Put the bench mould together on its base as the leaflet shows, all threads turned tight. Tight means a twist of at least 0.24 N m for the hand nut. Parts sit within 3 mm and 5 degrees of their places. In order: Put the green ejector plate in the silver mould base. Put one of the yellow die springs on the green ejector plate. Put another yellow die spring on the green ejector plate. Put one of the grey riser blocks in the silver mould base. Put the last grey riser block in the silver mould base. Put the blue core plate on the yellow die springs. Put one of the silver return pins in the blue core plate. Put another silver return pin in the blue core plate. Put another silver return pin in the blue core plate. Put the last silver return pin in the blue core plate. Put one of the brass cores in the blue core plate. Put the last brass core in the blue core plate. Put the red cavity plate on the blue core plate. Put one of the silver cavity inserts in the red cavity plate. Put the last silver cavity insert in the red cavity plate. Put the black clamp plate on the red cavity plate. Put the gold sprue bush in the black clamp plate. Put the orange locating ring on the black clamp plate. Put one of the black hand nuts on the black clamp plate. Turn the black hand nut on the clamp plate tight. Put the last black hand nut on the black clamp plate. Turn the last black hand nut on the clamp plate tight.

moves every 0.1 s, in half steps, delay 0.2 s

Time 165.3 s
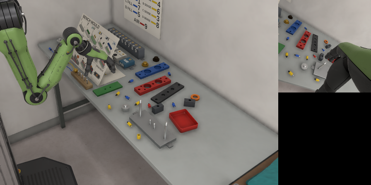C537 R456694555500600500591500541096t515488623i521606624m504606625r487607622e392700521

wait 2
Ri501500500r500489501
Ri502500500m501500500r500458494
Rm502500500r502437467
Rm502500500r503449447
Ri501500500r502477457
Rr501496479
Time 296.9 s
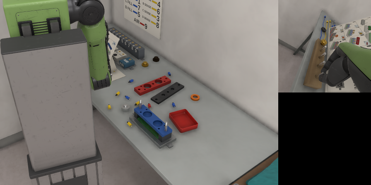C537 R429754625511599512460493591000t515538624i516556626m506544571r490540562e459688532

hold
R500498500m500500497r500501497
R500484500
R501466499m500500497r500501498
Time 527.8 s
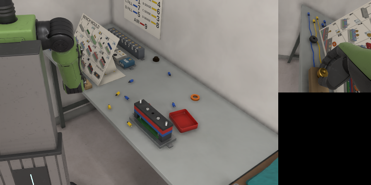C537 R408757654499600504492496600018t515531624i524565625m507564625r490542556e426714557

R501438498
R503422495500502500500
R508410486500504500500
R513404475500506500500
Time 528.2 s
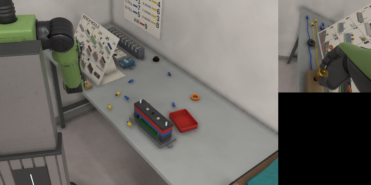C537 R409747654499600504492496600018t515531624i524565625m507564625r490542556e426713558

R522406460500508500500t503515496r500501499
R529412445498510499500
R537426433498512499500
R542440425498516499500
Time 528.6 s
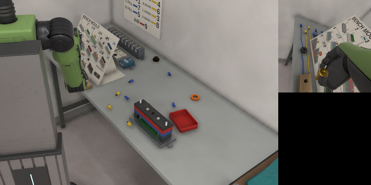C537 R413725646500600504498496600018t515531624i524565626m507564625r490543555e430713558

R542460420498516499500
R540474424498516499500
R533488438498514499500
R525500456498510499500
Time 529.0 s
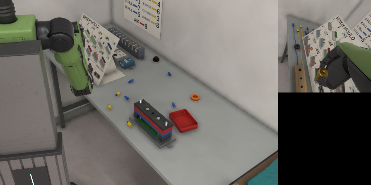C537 R422715629501600505510495599018t515531624i525565626m507564625r490543555e439715551

R514504478
hold
hold
hold
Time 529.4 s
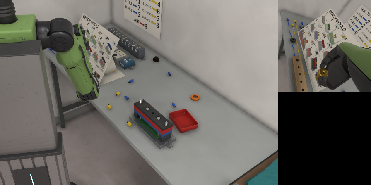C537 R426715623502600504514496599018t515531624i525565626m507564625r490543555e443716547

B500500498
B501500492
B501500482
R500500500i498491497m499494498 B502500472
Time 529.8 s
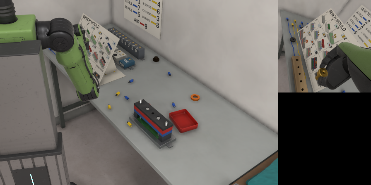C537 R426715623502600504515496599018t515531624i525565626m507564625r490543555e444716546

R501500498 B502500463
B503500455
B503500447
B504500441
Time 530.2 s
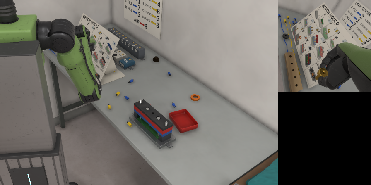C537 R437715620502600504524496597018t515531624i524565625m506564625r490543555e448716541

R503500499500502500500 B505500435
B505500429
B505500424
B505500422
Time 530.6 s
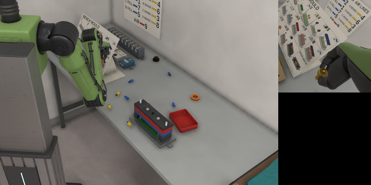C537 R459715611503600503542496591018t515531624i524565625m506563624r490543555e455715530

B505500420
B505500418
B506500418
B506500420
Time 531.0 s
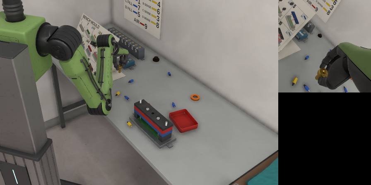C537 R485715590503600502565496576018t515531624i524565625m506563624r490543555e460716515

B505500422
B505500425
B505500430
B504500436
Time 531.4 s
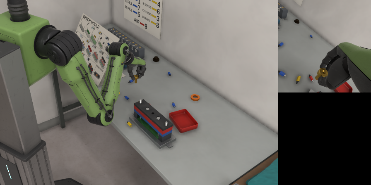C537 R504715567504600502581496559018t515531624i524565625m506563624r490543555e462716500

B504500442
R498498501 B504500449
B503500457
B502500466
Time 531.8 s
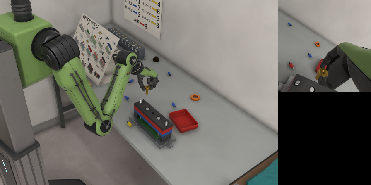C537 R513715549504600501589496545018t515531624i524565625m506563624r490543555e461716489

Rt502515495m500496499 B502500475
B502500484
R500500504500498500500
hold
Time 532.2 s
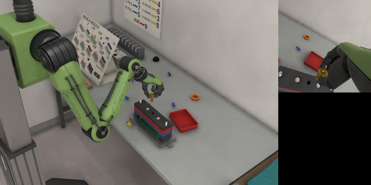C537 R517715537504600501593496536018t515531624i524565625m506564625r490543555e459716484

hold
hold
hold
R501518502
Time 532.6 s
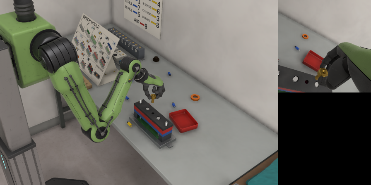C537 R517715538504600501593496537018t515532624i524565625m505564625r490543555e459716484

R499538503501500502500
R498550501501498502500t501514496i498490497m501495498
R498554501503498501500
R498548501
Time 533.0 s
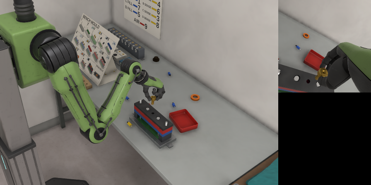C537 R517720538503600501593497537018t515532624i524565625m506564625r490543555e455717482

R500538500
R500520500
hold
hold
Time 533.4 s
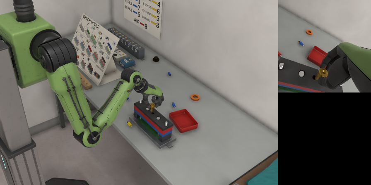C537 R517730538503600502593497538018t514531624i524565625m506564625r490543555e451718479

hold
R502504504500496496500
R506510506501492493500
R506512506502494495500
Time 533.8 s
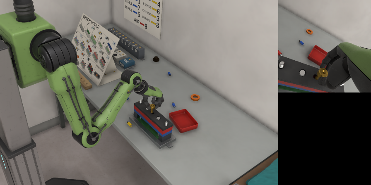C537 R517730538504600502592495539018t514531624i524565625m506564625r490543555e451718478

R502510504501496497500
R501510502
R500514500500498500500
R498522501500498500500t503514496
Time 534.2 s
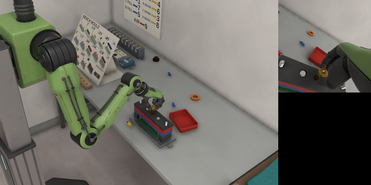C537 R518733539507600503590493542018t514531624i524565625m506564625r490543555e449718477

R498526501
R500524500500498500500
R500520500
R500512500
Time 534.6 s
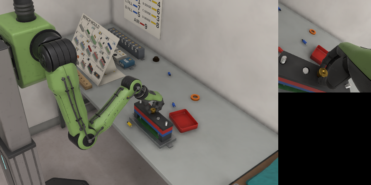C537 R518738539506600503590493543018t515531624i524565625m507564625r490543555e447718476

R499508498500500500500
hold
hold
R502506499
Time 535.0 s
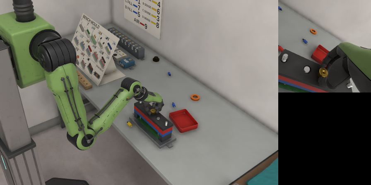C537 R518739539507600503590492544018t514532624i524565625m507564625r490543555e447718476

R502504499t503510497i499492498m499496499
Rt501504499i500497499m500499499
Rt500499500i500501500m500501500
Rt500498500i500502500m501502500
Rt500496500i499503500m500503500
Rt500495500i500504500m500504500
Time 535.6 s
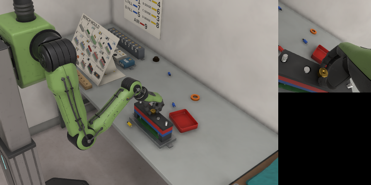C537 R518739539507600503590492544021t514531624i524567625m506566625r490543555e447718476

Rt501491501i499506500m500506500r500498504
Rt501490501i500503500m500504500r500497506
Rt501489501m500502500r500497507
Rt501490501i500499500r500499506
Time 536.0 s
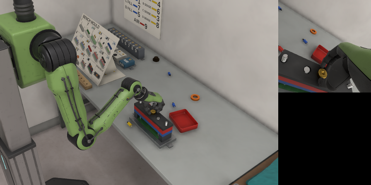C537 R518739540507600503590492544029t514528623i524572625m506571625r490542557e447718476

Rt501490501r500500505
Rt502491501
Rt502491501
hold
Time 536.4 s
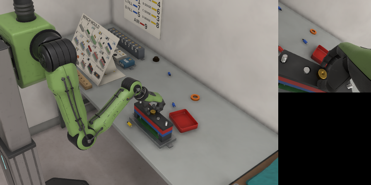C537 R518738540507600503590492544034t514522624i524572625m506572625r490540566e447718476

Rt502492502
R498502496t503487501i500506500m500505500
R498484496t503477500i500514500m500514500
R504462498500504500500t501485499
R524450510500506500500t499497499
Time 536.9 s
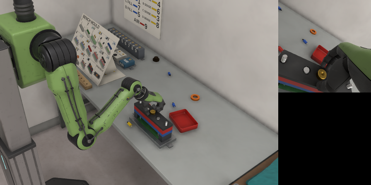C537 R518738539506600503590493544047t516513625i524575625m506575625r490540566e447718476

R547452520498506501500t498505500
R568470529496506502500
R583494535496506502500
R584514534
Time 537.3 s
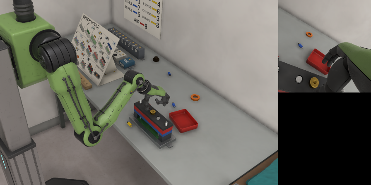C537 R525729542507600502591493540065t515506624i524585625m506586625r490540566e458716484

R579526532498502501500t500501500
R566538525
R553546521
R532544512
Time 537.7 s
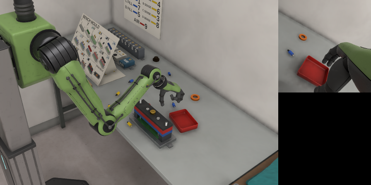C537 R544734550504600500593496538063t515508624i524585625m506586625r490540566e469711494

R514536504
R503522501
R500508500500500500500
hold
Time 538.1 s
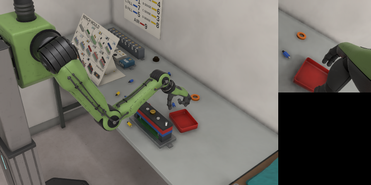C537 R549741552504600500592496538063t515508624i524585625m506586625r490540566e470711495

hold
R498500501 B504500502
B516500509
B532500518
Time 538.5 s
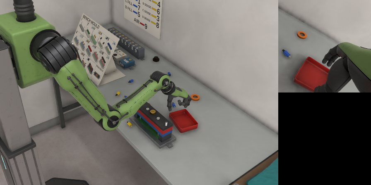C537 R549741552504600500592496538063t515508624i524585625m506586625r490540566e470711496

B544501526
R507506510 B550501530
R503502505 B550501529
B542501524
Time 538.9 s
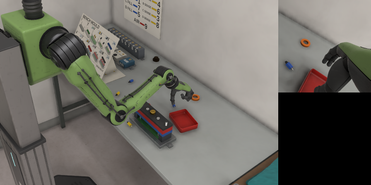C537 R557741572504600501590496544063t515508624i524585625m506586625r490540566e484711513

B528500517
R495496493 B512500507
hold
hold
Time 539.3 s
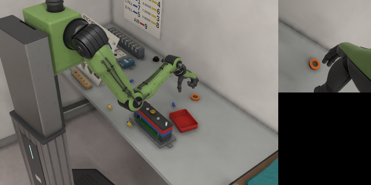C537 R565742593504600500587497549063t515508624i524585625m506586625r490540566e493711527

hold
hold
hold
hold
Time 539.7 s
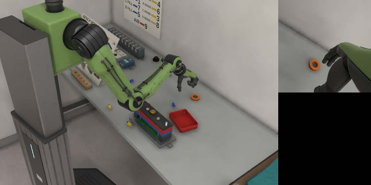C537 R564741592504600501587496549063t515508624i524585625m506586625r490540566e493711526

hold
hold
R501500502
R503500503
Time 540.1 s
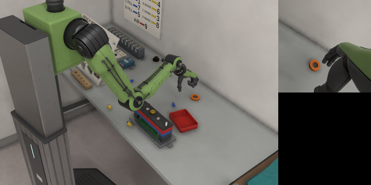C537 R564741592504600501587496549063t515508624i524585625m506586625r490540566e493711526

R514496509
R529492519499502503500
R544504530500504504500
R555518536
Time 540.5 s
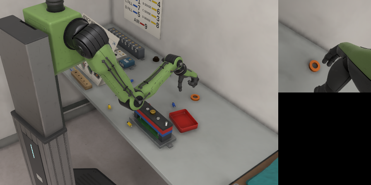C537 R567741594504600500587497549063t515508624i524585625m506586625r490540566e496709530

R554532535499502503500
R548540529500500504500
R537546522
R525546514
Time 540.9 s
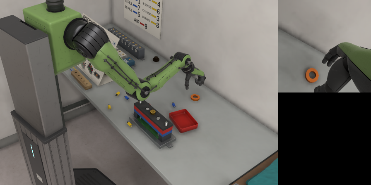C537 R578747602500600499588500548063t515508624i524585625m506586625r490540566e504701540

R514542508
R505534502
R500520500500500500500
hold
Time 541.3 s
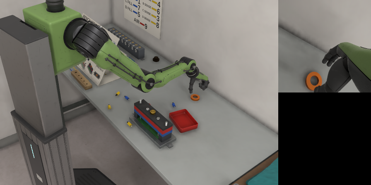C537 R582755604500600500588500548063t515508624i524585625m506586625r490540566e506697544

hold
hold
R497520497
R493540494500498500500
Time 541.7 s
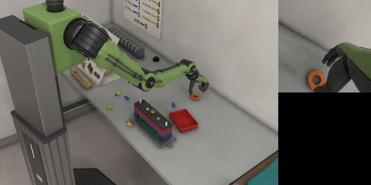C537 R582757604499600500588501548063t515508624i524585625m506586625r490540566e506697544

R495540498
R498530501
R500516500
hold
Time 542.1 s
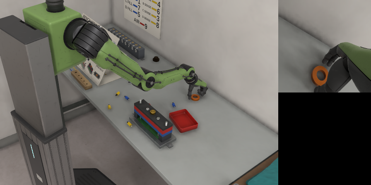C537 R581765604499600500587501549063t515508624i524585625m506586625r490540566e507696545

hold
Rt500504500i500496500m500496500
Rt500512500i500488500m500488500
Rt500512500i500488500
Rt500502500i500499500m500499500
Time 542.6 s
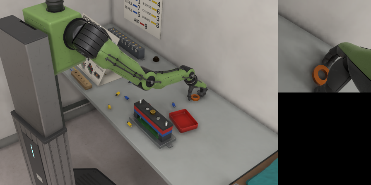C537 R581765603499600500587500549059t515510624i524583625m506584625r490540566e507696545

Rt501507499i499498500m500499500r500500499
Rt501515498i499494499m500496499r500500497
Rt501520496i499490498m499492498
Rt501517497r500500497
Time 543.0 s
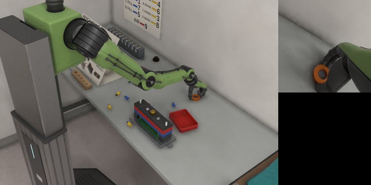C537 R581765603499600500587500549045t515518624i524578626m507577625r490540565e507696545

Rt501519496i499487498m500489498r500500497
hold
Rm500490498r500500497
R498498501r500501497
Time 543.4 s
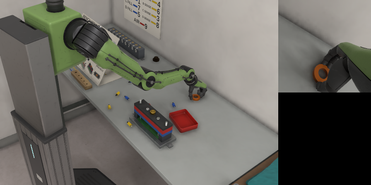C537 R581765603499600500587500549043t515519624i524577625m506576625r490540561e507696545

R498488501
R501476502
R503480501r500501498
R500492500
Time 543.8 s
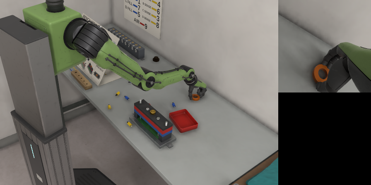C537 R581764603499600500587501549043t515518624i524577625m506576625r490541558e506697544

hold
hold
R500498500
R500488500e500490500
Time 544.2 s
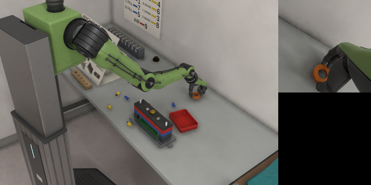C537 R581762603499600500587501549043t515518624i524577625m506576625r490542556e506697544

R500474500e500474500
R500460500e500462500
R498456501e499458498
R498460501e500458500
